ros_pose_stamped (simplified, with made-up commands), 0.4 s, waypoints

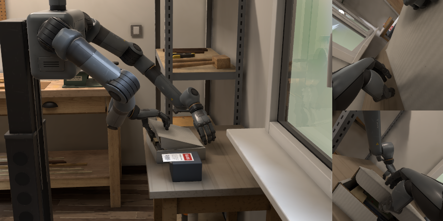R 432 93 96, 43 14 -89, 84 29 45, 50, tips 17 16 124, 27 83 125, 6 82 125, -15 76 121. L 640 121 36, 29 -12 -95, -21 96 -18, 27, tips 17 -25 124, 25 -69 125, 6 -69 125, -15 -69 121. Base. Camera 446 -1736 699, 1 96 -27, 100 -1 0
right_pose: {position: {x: 0.4321, y: 0.0931, z: 0.0961}, orientation: {x: 0.564, y: 0.792, z: 0.187, w: 0.138}}
right_gripper: {position: 0.0497}
right_thumb: {thumb_x: 0.0170, thumb_y: 0.0160, thumb_z: 0.1245}
right_index: {index_x: 0.0268, index_y: 0.0826, index_z: 0.1252}
right_middle: {middle_x: 0.0056, middle_y: 0.0818, middle_z: 0.1247}
right_ring: {ring_x: -0.0151, ring_y: 0.0757, ring_z: 0.1213}
left_pose: {position: {x: 0.6401, y: 0.1206, z: 0.0357}, orientation: {x: -0.116, y: 0.981, z: -0.076, w: 0.136}}
left_gripper: {position: 0.0272}
left_thumb: {thumb_x: 0.0172, thumb_y: -0.0251, thumb_z: 0.1236}
left_index: {index_x: 0.0255, index_y: -0.0687, index_z: 0.1251}
left_middle: {middle_x: 0.0056, middle_y: -0.0688, middle_z: 0.1249}
left_ring: {ring_x: -0.0145, ring_y: -0.0687, ring_z: 0.1211}
base: {forward: 0.0000, left: 0.0000, turn_left: 0.000}

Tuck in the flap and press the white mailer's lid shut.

right_pose: {position: {x: 0.4298, y: 0.0919, z: 0.0939}, orientation: {x: 0.563, y: 0.794, z: 0.185, w: 0.135}}
right_gripper: {position: 0.0627}
right_thumb: {thumb_x: 0.0171, thumb_y: 0.0081, thumb_z: 0.1235}
right_index: {index_x: 0.0269, index_y: 0.0874, index_z: 0.1252}
right_middle: {middle_x: 0.0056, middle_y: 0.0877, middle_z: 0.1247}
right_ring: {ring_x: -0.0162, ring_y: 0.0846, ring_z: 0.1213}
left_pose: {position: {x: 0.6402, y: 0.1206, z: 0.0357}, orientation: {x: -0.118, y: 0.981, z: -0.076, w: 0.136}}
left_gripper: {position: 0.0263}
left_thumb: {thumb_x: 0.0178, thumb_y: -0.0255, thumb_z: 0.1238}
left_index: {index_x: 0.0255, index_y: -0.0694, index_z: 0.1251}
left_ring: {ring_x: -0.0147, ring_y: -0.0688, ring_z: 0.1211}
base: {forward: 0.0001, left: 0.0000, turn_left: 0.000}
